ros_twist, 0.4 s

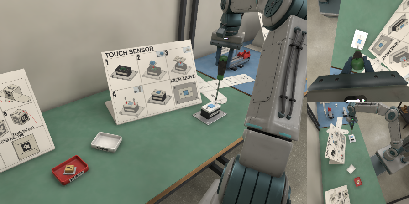R 351 -509 245, 0 -2 -100, 99 16 0, 32. Base. Camera 29 373 636, 50 -67 -54, -79 -61 2

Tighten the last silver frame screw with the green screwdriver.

twist: {linear: {x: 0.001, y: -0.007, z: -0.010}, angular: {x: 0.00, y: 0.00, z: 0.07}}
gripper: {position: 0.026}
cmd_vel: {linear: {x: 0.000, y: 0.000}, angular: {z: 0.000}}
